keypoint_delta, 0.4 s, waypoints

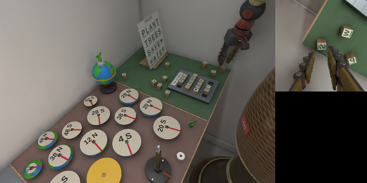R 414 535 706, 0 98 20, -100 0 -1, 28. Base. Camera 602, -6 72 69, 100 8 0

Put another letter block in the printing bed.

R498523501501500500501501500 B500500500
